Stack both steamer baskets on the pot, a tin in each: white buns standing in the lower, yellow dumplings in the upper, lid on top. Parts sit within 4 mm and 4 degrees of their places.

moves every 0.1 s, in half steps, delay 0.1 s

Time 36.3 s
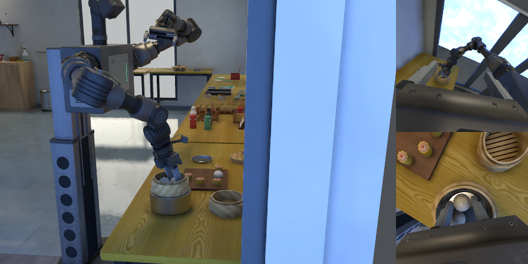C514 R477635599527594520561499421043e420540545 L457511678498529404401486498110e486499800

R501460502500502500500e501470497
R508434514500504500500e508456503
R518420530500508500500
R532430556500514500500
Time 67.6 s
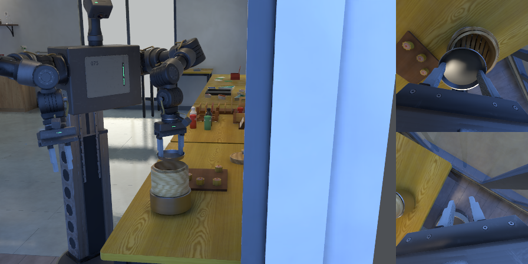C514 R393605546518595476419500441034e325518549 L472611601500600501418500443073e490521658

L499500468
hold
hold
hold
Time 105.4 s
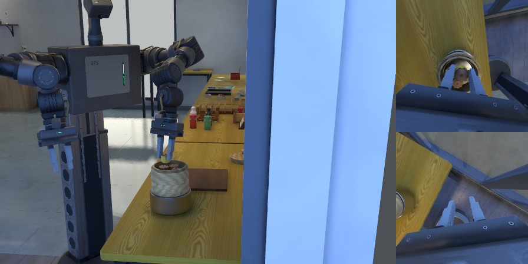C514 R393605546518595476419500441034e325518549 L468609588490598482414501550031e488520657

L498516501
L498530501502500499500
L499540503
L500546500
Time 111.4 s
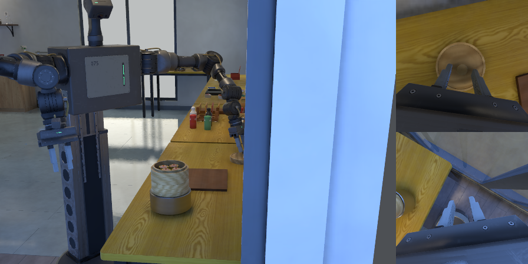C514 R393605546518595476419500441034e325519549 L555646730528595484448500415046e515541786

hold
hold
L500500500500500500460
L500500500500500500460
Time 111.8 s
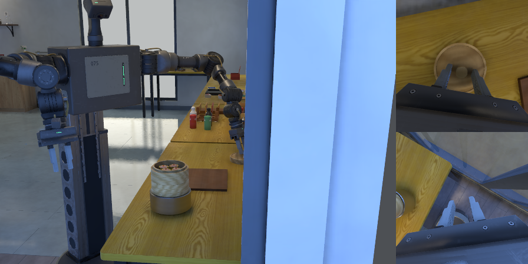C514 R393604546518595476419500441034e325519549 L555648730528595483448500415046e516542785

L500500500500500500460
L498500501500500500467
hold
hold
hold
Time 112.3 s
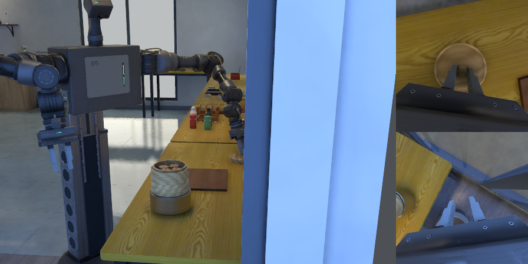C514 R393604546518595476419500441034e325519549 L555648730528595483448500415024e516542785

hold
L500480500
L499456498
L490428480
L476414460500502500500
L461414436500504500500
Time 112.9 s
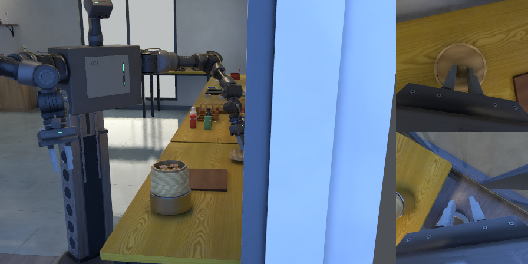C514 R393604547518595476419500441034e325519549 L554641729528595483448500415024e514540787

L450426420500506500500
L443438406
L441444401501506502500
L439450401
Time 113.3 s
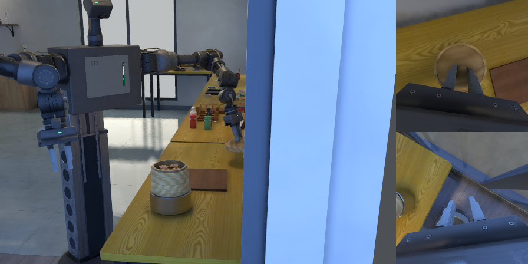C514 R393604547518595476419500441034e325519549 L546626715528595482445500416024e517537783

L439452401500506500500
L436454400500506500500
L436456400
L436458398498504501500e528458376
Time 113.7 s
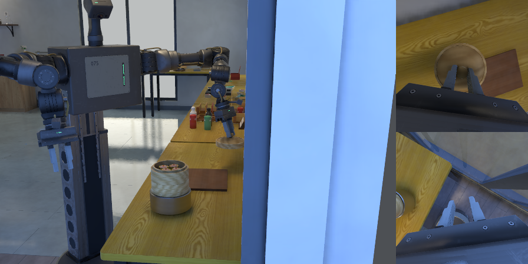C514 R393604546517595476419500441034e325519549 L534617696527595482442501418024e525533765

L435460396500506500500e519440364
L438462398500506500500e508436362
L436464398501506502500e494432361
L435466396500506500500e483438361
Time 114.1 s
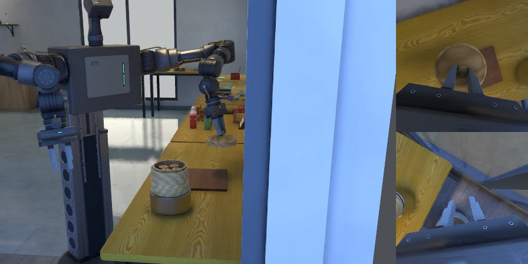C514 R393604546517595476419500441034e325519549 L523610677526595481440500420024e529523740

L435468396500506500500e474444364
L435472396500506500500
L435476396
L435478396498506501500
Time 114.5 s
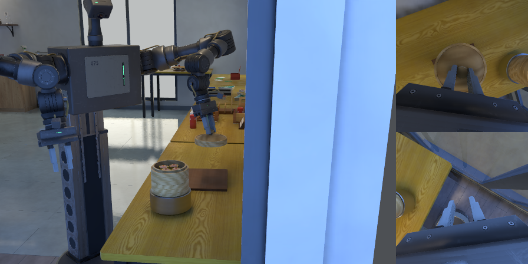C514 R393604546518595476419500441034e325518549 L510604657525595480437501423024e525512714

L434480394498506501500e445470388
L434484394498506501500e435462392
L434488394500506500500e430470394
L432492395500506500500e433490402
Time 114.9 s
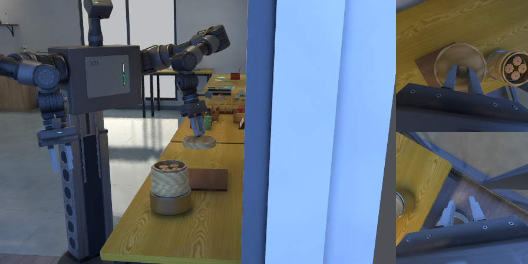C514 R393605546517595476419500441034e325519549 L498600636524595479434500425024e515507692

L432496395500506500500
L434500394498506501500
L435504396498506501500
L436506398
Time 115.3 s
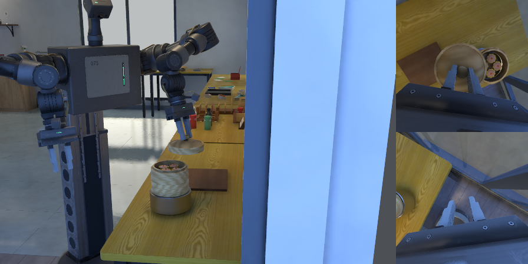C514 R393605546518595476419500441034e325519549 L485599616523595479431500427024e502506674

L440508405499504498500
L453510426499504498500
L467508448
L486504473498502501500
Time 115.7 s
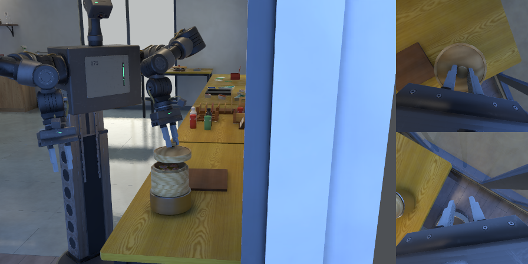C514 R392605546518595476419500441034e325519549 L474601598523595478429501429024e489511660

hold
hold
hold
hold
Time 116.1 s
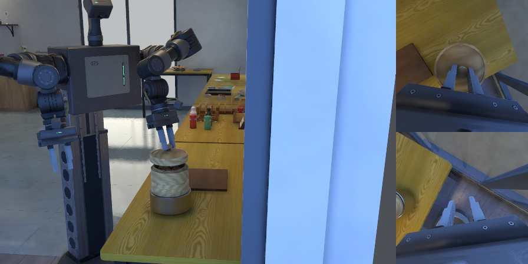C514 R393604546518595476419500441034e325519549 L472602594522595477429500430024e486512658

L500512500
L503524501
L504528500e495514491
L504524500
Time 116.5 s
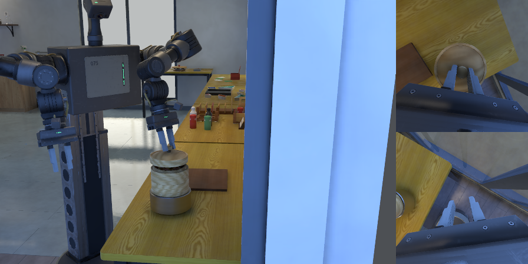C514 R392605546518595476419500441034e325519549 L472604594522595477429500430024e486513657

L500520500
L498518501
hold
hold
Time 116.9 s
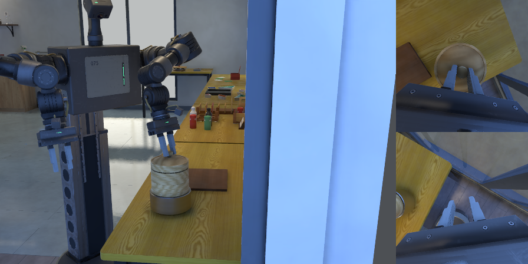C514 R393605546518595476419500441034e325519549 L473608594523595477429500430024e486516656

hold
L500500500502500499520
hold
L500502500
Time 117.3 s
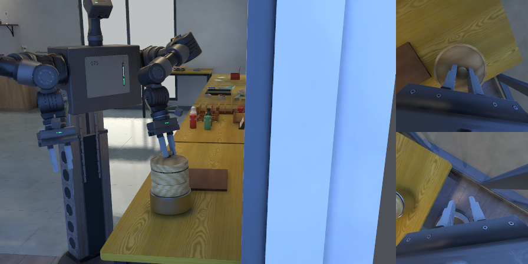C514 R393605546518595476419500441034e325519549 L473608594523595477429500430024e486516656

hold
hold
hold
L501490502
L500474500
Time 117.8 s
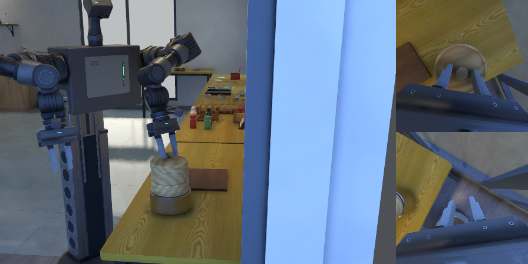C514 R393605546518595476419500441034e325519549 L473609594523595478429501430044e485516656

L497458514
L489448538
L483450568
L478460590
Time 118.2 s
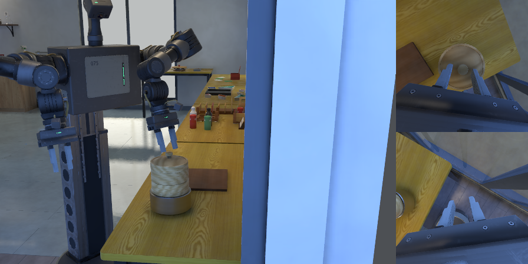C514 R393605546518595476419500441034e325519549 L472602597523595478429501430044e487511658

L474474602500500500535e521448537
L474482606e512442536
L473488604e505448530
L475492597
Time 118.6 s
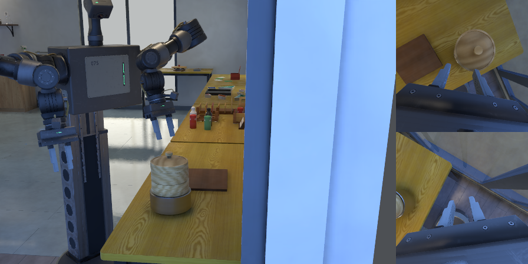C514 R393605546518595476419500441034e325519549 L467596615523595477428500430060e491501665

L478496583
L486498563
L492500540
hold
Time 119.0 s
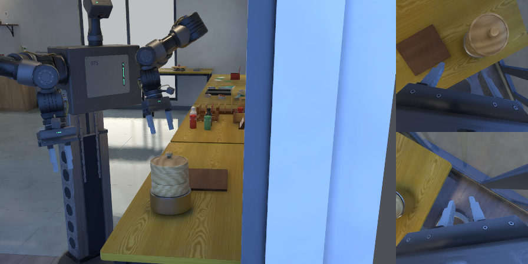C514 R393604547518595476419500441034e325519549 L463595631523595477428500430079e492496669

hold
hold
hold
hold
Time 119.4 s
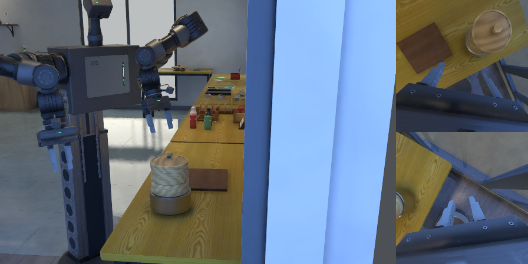C514 R393605546518595476419500441034e325519549 L462595633523595477429501430079e492496669

hold
hold
hold
hold
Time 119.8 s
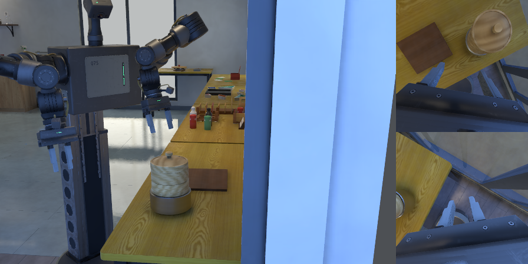C514 R393605546518595476419500441034e325519549 L462595633523595478429501430079e492496669

hold
hold
hold
hold
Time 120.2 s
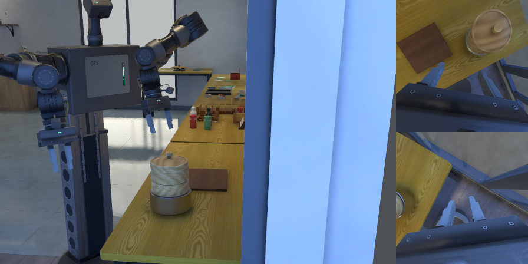C514 R393605546518595476419500441034e325519549 L462595633523595478429501430079e492496669

done
